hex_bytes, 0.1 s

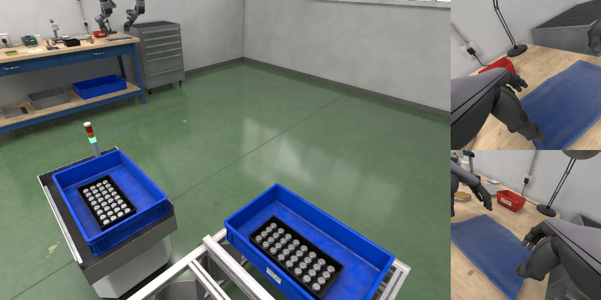R -1241 560 3496, -24 95 -20, -79 -7 61, 40, tips 15 19 124, 23 74 125, 5 75 125, -13 74 122, -34 75 109. L -1437 581 3385, 23 96 14, 42 3 -91, 93, tips 15 8 124, 25 -100 125, 5 -101 125, -16 -100 122, -39 -97 106. Base. Camera 1046, 0 56 83, 100 0 0

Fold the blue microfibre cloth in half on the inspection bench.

80080080080080080095B8008008008008008008008008008008008008008008007EF7D38367F57F07EF0008008008008027F37FF8008008008037EC800800800800800800800
